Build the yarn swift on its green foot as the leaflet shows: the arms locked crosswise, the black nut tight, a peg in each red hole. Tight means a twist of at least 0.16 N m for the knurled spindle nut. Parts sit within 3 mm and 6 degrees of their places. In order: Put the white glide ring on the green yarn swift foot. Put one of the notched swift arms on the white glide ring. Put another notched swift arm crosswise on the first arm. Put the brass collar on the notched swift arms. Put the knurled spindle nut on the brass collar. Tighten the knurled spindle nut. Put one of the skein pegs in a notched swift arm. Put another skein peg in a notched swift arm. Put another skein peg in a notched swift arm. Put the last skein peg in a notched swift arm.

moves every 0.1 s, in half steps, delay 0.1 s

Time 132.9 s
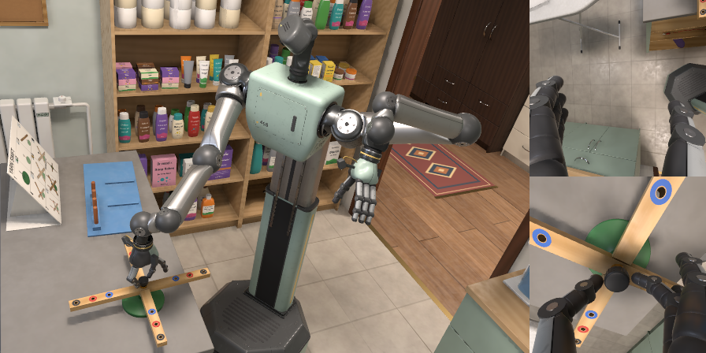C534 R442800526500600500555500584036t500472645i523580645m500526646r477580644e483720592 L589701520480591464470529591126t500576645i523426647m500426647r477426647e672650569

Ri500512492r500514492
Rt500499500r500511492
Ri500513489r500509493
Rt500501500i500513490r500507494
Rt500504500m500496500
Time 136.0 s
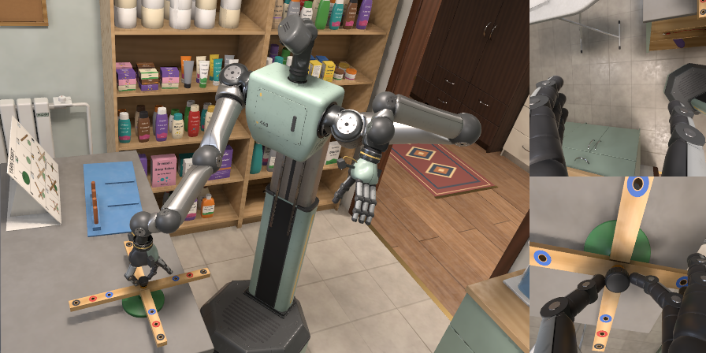C534 R442800527500600500574500567029t500475644i523588640m500523646r477587641e482720592 L589701520480591464470529591126t500576645i523426647m500426647r477426647e672650569

Ri500511492m500504500r500509493
Rt500499500m500501500r500507494
Ri500506495r500507494
hold
Rr500504497
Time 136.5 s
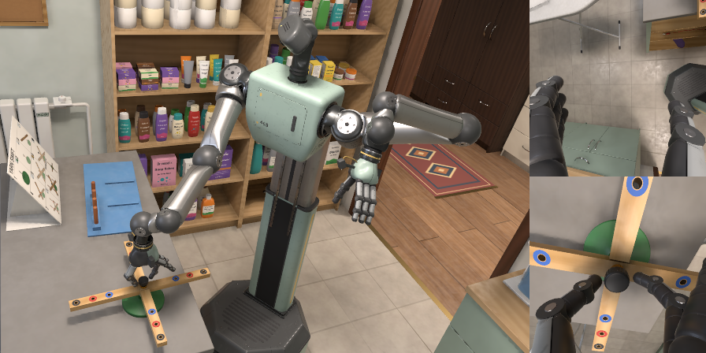C534 R442800527500600500574500567039t500471644i523600631m500527646r477599632e482720593 L589701520480591464470530591126t500576645i523426647m500426647r477426647e672650569

hold
Ri500501499m500499500
Rt500504500m500495500
hold
Rm500495500
Rt500504500m500495500
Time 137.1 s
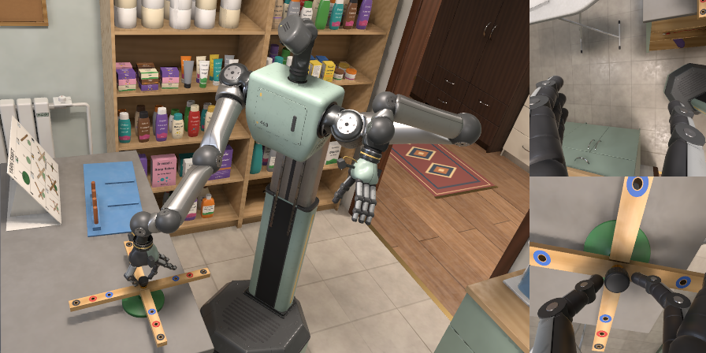C534 R442800527500600500574500567032t500474644i523603629m500523646r477603629e482720593 L589701520480591464470530591126t500576645i523426647m500426647r477426647e672650569

Rm500495500
Rt500499500m500499500
Rt500506498i500498502m500488496r500499501
Rt500515495i500494505m500477490r500496504
R500498502t500521492m500470485r500493506
R500496502500504500500i500494505m500471486r500493506
